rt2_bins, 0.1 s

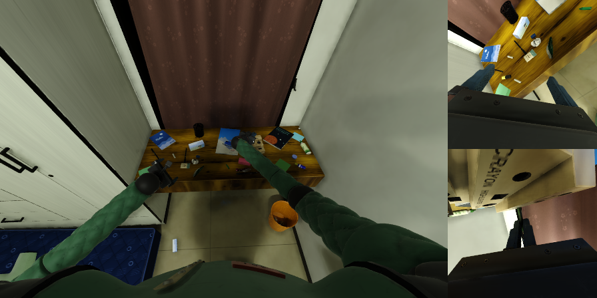R 982 -227 97, 70 -64 -32, 67 74 0, 7. L 606 281 211, 76 -6 -65, -56 -56 -60, 110. Base. Camera 140 3 912, 65 -1 -76, -1 -100 0

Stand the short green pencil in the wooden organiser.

0 128 128 126 128 128 128 255 128 128 128 128 128 128 0 128 128 128
